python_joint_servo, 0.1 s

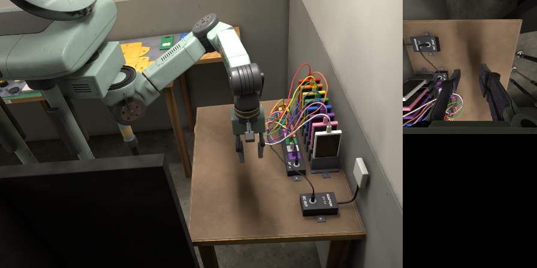R joints -40 112 78 109 66 94 10, 642 -147 969, 1 0 -100, -99 -12 -1, 40. Torso joints 618. Base. Camera 720 -829 1665, -22 72 -66, 97 17 -15
arm.servo_j([-0.693, 1.949, 1.354, 1.907, 1.153, 1.636, 0.177])
arm.gripper.move(0.040)
torso.move(0.618)
base.move(0.000, 0.000, 0.000)

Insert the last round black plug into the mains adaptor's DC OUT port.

arm.servo_j([-0.694, 1.946, 1.353, 1.903, 1.142, 1.643, 0.180])
base.move(0.000, 0.000, -0.001)
